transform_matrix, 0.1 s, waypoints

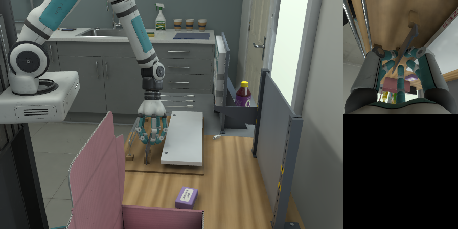R 440 0 71, -7 -34 -94, 68 -70 20, 31, tips 0 -24 146, 24 -8 146, 14 19 147, -14 20 147, -22 -7 147. Base. Camera 406 -1040 628, 10 91 -40, 99 -11 0
matrix: 0.726 0.685 -0.067 0.440 0.629 -0.700 -0.337 0.000 -0.278 0.202 -0.939 0.071; gripper: 0.031; thumb: 0.000 -0.024 0.146; index: 0.024 -0.008 0.146; middle: 0.014 0.019 0.147; ring: -0.014 0.020 0.147; little: -0.022 -0.007 0.147
base: 0.000 0.000 0.000

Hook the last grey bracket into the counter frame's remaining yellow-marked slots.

matrix: 0.723 0.688 -0.064 0.440 0.634 -0.697 -0.337 0.001 -0.276 0.203 -0.939 0.071; gripper: 0.026; thumb: 0.000 -0.022 0.146; index: 0.022 -0.007 0.146; middle: 0.012 0.015 0.147; ring: -0.012 0.017 0.147; little: -0.019 -0.006 0.147
